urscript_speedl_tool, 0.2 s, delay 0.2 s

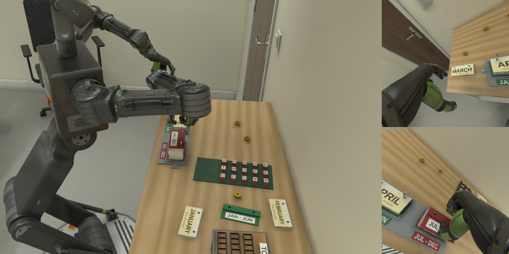R -9 767 1172, -6 100 1, 100 6 -3, 25, tips 16 19 107, 16 74 108, 6 44 74, -10 40 66, -22 39 59. L -109 733 1519, -1 100 0, -89 -1 -45, 73, tips 15 -3 124, 24 -91 125, 7 -91 125, -10 -40 66, -21 -39 60. Base. Camera 880, 2 55 84, 100 -3 0

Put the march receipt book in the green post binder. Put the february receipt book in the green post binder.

speedl(in_tool([-0.027, 0.001, -0.001, 0.00, 0.03, 0.00]), a=5) # right
rq_move(189) # right
set_thumb([0.000, 0.000, 0.000]) # right
set_index([0.000, 0.000, 0.000]) # right
set_middle([0.000, 0.000, 0.000]) # right
set_ring([0.000, 0.000, 0.000]) # right
set_little([0.000, 0.000, 0.000]) # right
speedl(in_tool([0.025, 0.012, -0.011, 0.01, -0.03, 0.00]), a=5) # left
rq_move(62) # left
set_thumb([0.000, 0.000, 0.000]) # left
set_index([0.000, 0.000, 0.000]) # left
set_middle([0.000, 0.000, 0.000]) # left
set_ring([0.000, 0.000, 0.000]) # left
set_little([0.000, 0.000, 0.000]) # left
set_base([0.002, 0.001, 0.00])
